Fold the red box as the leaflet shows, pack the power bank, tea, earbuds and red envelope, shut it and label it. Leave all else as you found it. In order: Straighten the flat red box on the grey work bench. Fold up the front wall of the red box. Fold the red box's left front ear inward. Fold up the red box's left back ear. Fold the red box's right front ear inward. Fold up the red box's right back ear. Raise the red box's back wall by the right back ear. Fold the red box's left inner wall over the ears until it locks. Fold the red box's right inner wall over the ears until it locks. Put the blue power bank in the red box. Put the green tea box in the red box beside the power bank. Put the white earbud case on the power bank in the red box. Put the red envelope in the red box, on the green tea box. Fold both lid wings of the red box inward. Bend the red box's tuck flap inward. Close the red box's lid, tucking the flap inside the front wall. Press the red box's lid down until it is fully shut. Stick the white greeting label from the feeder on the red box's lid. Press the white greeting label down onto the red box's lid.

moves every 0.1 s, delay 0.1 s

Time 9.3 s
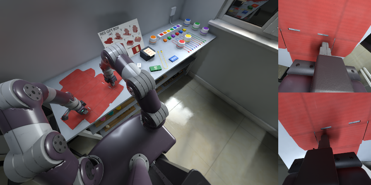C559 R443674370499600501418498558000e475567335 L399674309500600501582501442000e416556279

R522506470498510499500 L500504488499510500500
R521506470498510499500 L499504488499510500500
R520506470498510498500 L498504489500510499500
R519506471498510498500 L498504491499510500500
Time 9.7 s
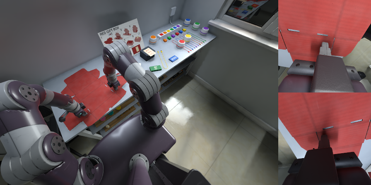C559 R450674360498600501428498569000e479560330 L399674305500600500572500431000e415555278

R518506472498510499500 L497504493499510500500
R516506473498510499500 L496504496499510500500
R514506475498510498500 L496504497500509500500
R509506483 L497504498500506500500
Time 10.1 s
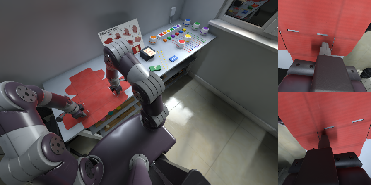C559 R456674350499600501439498579000e481556326 L397674303500600500561500421000e414555277

R505506491498502499500
hold
hold
R503498495 L500496499
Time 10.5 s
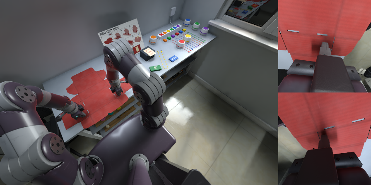C559 R458674348499600501442499581000e481555324 L397674303500600500558500419000e414555277

R499490496498500500540 L502490498
R476484504495498507540 L516488491500499500500
R455484509491495512540 L532492482500498500500
R447490511491496512522 L539495479500498500500
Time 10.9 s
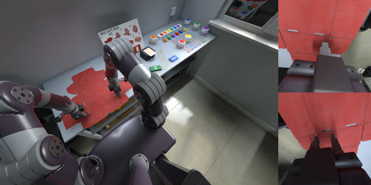C559 R452670348494600495440500580054e483554324 L402670300500600500559500419000e417551274

R447496512493497509500 L539496479
R449503511 L539496479500498500500
R454507509 L539496480
R472510505 L539497484500499499500
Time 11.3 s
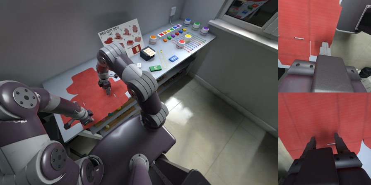C559 R429670353485598486437501578062e475561328 L418669292499600500561501421000e426546271

R490512502 L538499490499499499500
R499513500 L536501504
R500511500 L532503516
R501510499 L524508517
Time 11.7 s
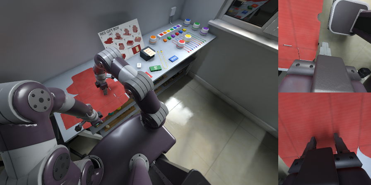C559 R424674355484598487437500578061e470568331 L434669291499600499562500421000e436544271

L516513513
L508518508
L503519504
L501512501
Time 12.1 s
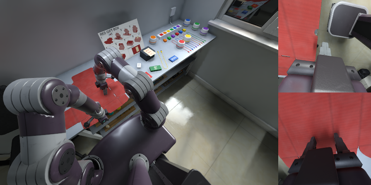C559 R424674355484598487437500578061e469568331 L439675296500600499562499421000e441549279

hold
hold
hold
hold
hold
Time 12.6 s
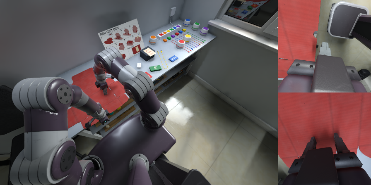C559 R424674355484598487437500578061e469568331 L440677296500600499562499421000e441552281

hold
L499499501
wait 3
L495500507
L491499512
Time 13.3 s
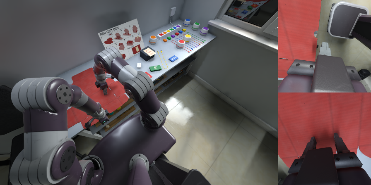C559 R424674355484598487437500578061e469568331 L439677296500600499562500421000e441552281

L492494510
L495488506
L496482506
L495477508
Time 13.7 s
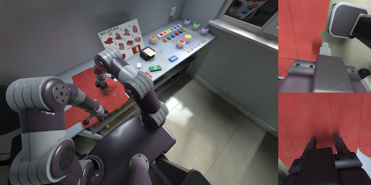C559 R424674355484598487438500578061e469568331 L437674299500600499562499421000e439551280

L493475511
L491475514
L487476519
L484478524
